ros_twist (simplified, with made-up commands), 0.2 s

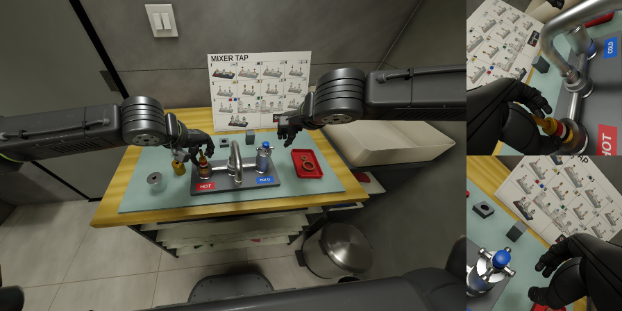R 447 -188 143, 0 0 -100, 100 -1 0, 20, tips 13 23 105, 20 56 105, 5 56 105, -8 34 55, -18 33 50. L 437 50 103, 0 0 -100, -73 68 0, 30, tips 12 -17 105, 20 -59 105, 5 -59 105, -8 -34 49, -18 -34 45. Base. Head -6 48. Camera 132 -8 445, 67 -7 -74, -10 -99 0

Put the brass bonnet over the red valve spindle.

right_twist: {linear: {x: 0.000, y: 0.000, z: 0.000}, angular: {x: 0.00, y: 0.00, z: 0.00}}
right_gripper: {position: 0.020}
right_thumb: {thumb_x: 0.000, thumb_y: 0.000, thumb_z: 0.000}
right_index: {index_x: 0.000, index_y: 0.000, index_z: 0.000}
right_middle: {middle_x: 0.000, middle_y: 0.000, middle_z: 0.000}
right_ring: {ring_x: 0.000, ring_y: 0.000, ring_z: 0.000}
right_little: {little_x: 0.000, little_y: 0.000, little_z: 0.000}
left_twist: {linear: {x: 0.020, y: 0.071, z: 0.041}, angular: {x: 0.00, y: 0.00, z: 0.22}}
left_gripper: {position: 0.039}
left_thumb: {thumb_x: -0.001, thumb_y: 0.029, thumb_z: 0.000}
left_index: {index_x: 0.000, index_y: -0.033, index_z: 0.005}
left_middle: {middle_x: 0.000, middle_y: -0.033, middle_z: 0.005}
left_ring: {ring_x: 0.000, ring_y: 0.000, ring_z: 0.000}
left_little: {little_x: 0.000, little_y: 0.000, little_z: 0.000}
cmd_vel: {linear: {x: 0.000, y: 0.000}, angular: {z: 0.00}}
head: {pan: 0.00, tilt: 0.00}
